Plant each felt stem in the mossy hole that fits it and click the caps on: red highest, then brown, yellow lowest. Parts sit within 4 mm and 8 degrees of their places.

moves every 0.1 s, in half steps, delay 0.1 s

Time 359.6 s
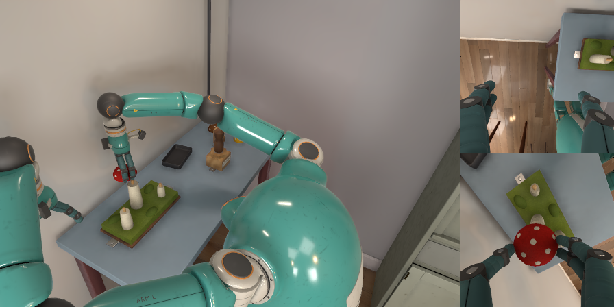C538 R425671438500600500553500415065t500456646i512538647m488537647e494627463 L409652354500600500549500587126t500575645i512426647m488426647e443624294

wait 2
R513510505501500503500
R525520509500500504500
R523522508
R512520502497500501500
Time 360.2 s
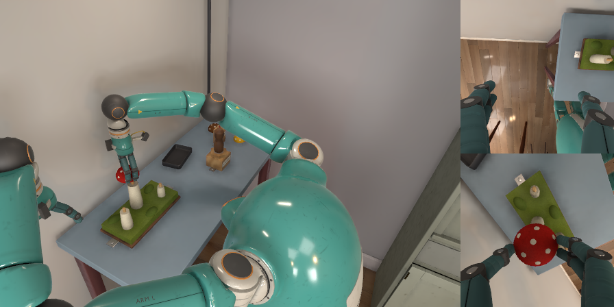C538 R428674439498600500553501415065t500456646i512538647m488537647e497628470 L409652354500600500548500587126t500575645i512426647m488426647e443624294

R504520500
R500518500
R500516500
R500518500
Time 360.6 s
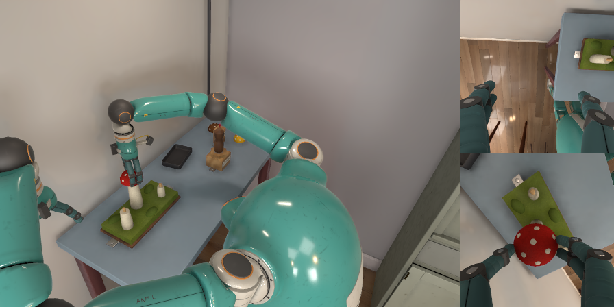C538 R429677439498600499553500415065t500456646i512538647m488537647e497630472 L409652354500600500548500587126t500575645i512426647m488426647e443624294

R500522500
R500526500
R500524500
R500526500
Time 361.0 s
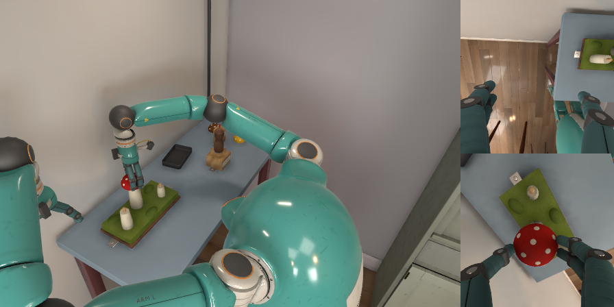C538 R429682439497600499553500415065t500456646i512537646m488537647e497632473 L409652354500600500548500587126t500575645i512426647m488426647e443623294

R500530500
R499534502
R499532502t500510499i500494500m500494499
hold
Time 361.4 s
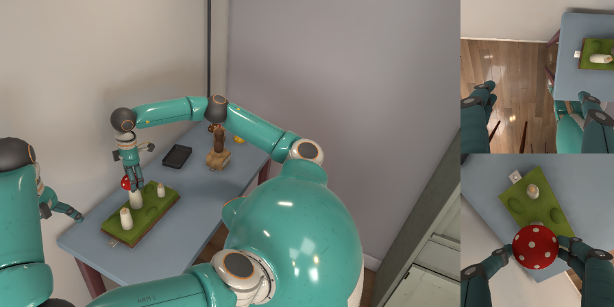C538 R429685439497600499553501415066t500455645i512537646m488538647e497634474 L409652354500600500548500587126t500575645i512426647m488426647e443624294

Rt500510499i500493499m500492499
Rt500510499i500492499m500492499
Rt500510499i500491499m500491499
Rt500511499i500491499m500491499
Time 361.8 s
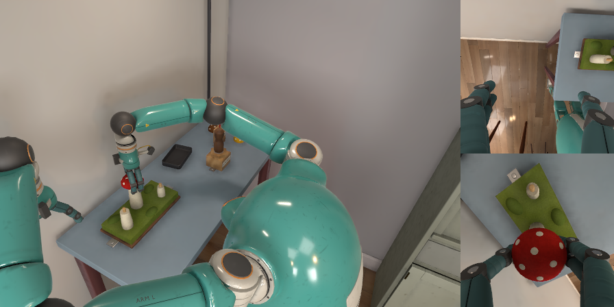C538 R429687439498600499553500415052t500462645i512532646m488532646e497634474 L409652354500600500548500587126t500575645i512426647m488426647e443624294

Rt500512498i500491499m500491499
Rt500506500i500496500m500496500
Rt500499500i500501500m500501500
Rt500498500i500503500m500502500
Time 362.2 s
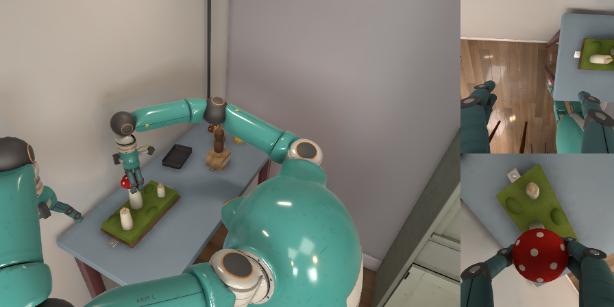C538 R429687439498600499553500415049t500463645i512529646m488530646e497634474 L409652354500600500548500587126t500575645i512426647m488426647e443623294

Rt500497500i500504500m500504500
Rt500497500i500505500m500504500
Rt500493500i500511500m500511500
Rt500486500i500518501m500518501
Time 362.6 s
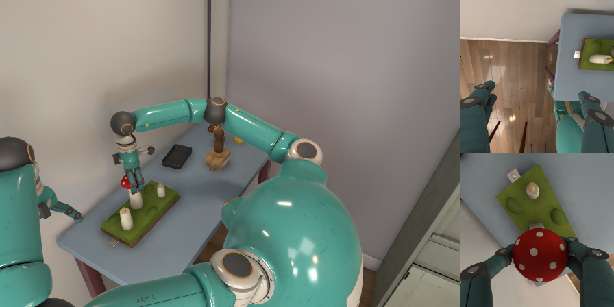C538 R429687439498600499553500415056t500460645i512533646m488533646e497634474 L409652354500600500548500587126t500575645i512426647m488426647e443623294

Rt500489500
hold
hold
hold
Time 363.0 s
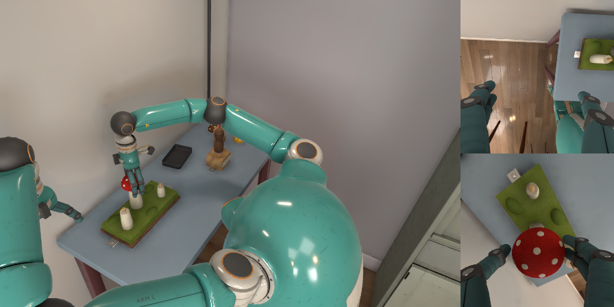C538 R429687439498600499553500415084t500448645i512549647m488549647e497634474 L409652354500600500548500587126t500575645i512426647m488426647e443623294

Ri500501500
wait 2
R500496500
R500490500
R499482502
R499474502501502498500
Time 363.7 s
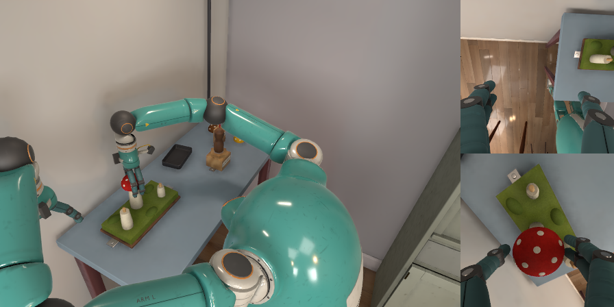C538 R429686439498600499553500415086t500448645i512550647m488550647e497634474 L409652354500600500548500587126t500575645i512426647m488426647e443624294

R499470502
R499466502501500498500
R498468504501500498500
R498474504501502498500
